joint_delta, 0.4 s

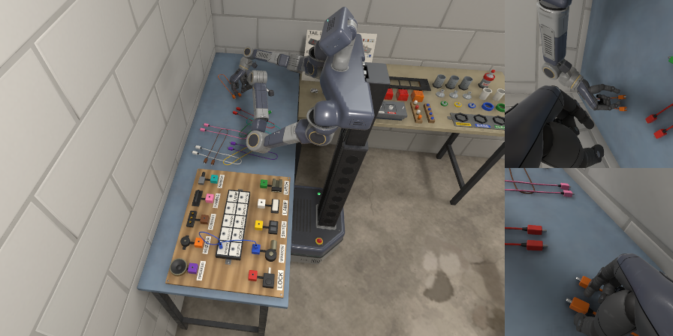R joints 62 60 -64 40 92 -78 -64, 515 -446 25, -15 21 -97, 82 57 0, 13, tips 15 27 124, 15 67 125, 6 43 74, -9 40 66, -21 39 60. L joints -17 59 -53 84 38 -67 -39, 446 -246 218, 60 -15 -79, 25 97 0, 13, tips 15 -28 125, 16 -67 126, 6 -44 74, -10 -40 66, -22 -39 60. Torso joints 650. Base. Camera 239 1108 1289, 8 -61 -79, -99 -12 0

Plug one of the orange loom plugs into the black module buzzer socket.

R495492501490498508488499t500500500i500500500m500500500r500500500l500500500 L500500500500500500500499t500500500i500500500m500500500r500500500l501499499 B500500500
